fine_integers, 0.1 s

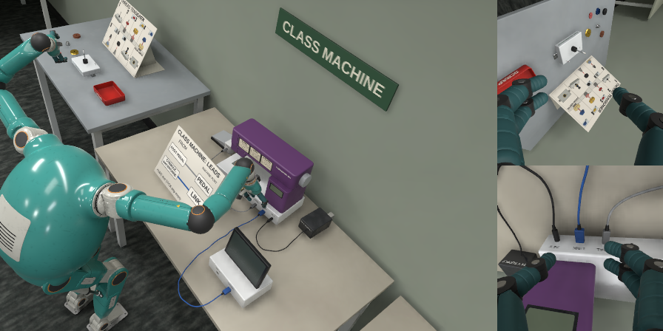R 546 -536 116, 30 -21 -93, 14 97 -18, 58, tips 0 -38 145, 12 37 147, -12 37 147. L 415 539 391, 61 55 -57, 26 54 80, 79, tips 0 49 145, 12 -47 147, -12 -48 147. Base. Camera -452 -1056 1418, 61 36 -70, 61 -78 13
54579,-53563,11575,1532,28099,-2815,5763,0,-3807,14508,1152,3662,14684,-1151,3671,14655,41522,53945,39140,7301,23225,10951,7870,0,4852,14534,1152,-4707,14687,-1151,-4750,14677,0,0,0

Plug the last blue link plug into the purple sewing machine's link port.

53374,-53295,12677,1413,27558,-3050,5903,0,-3870,14509,1152,3733,14681,-1152,3751,14656,41528,53938,39142,7302,23229,10949,7915,0,4941,14578,1151,-4745,14686,-1151,-4789,14676,2,-1,0
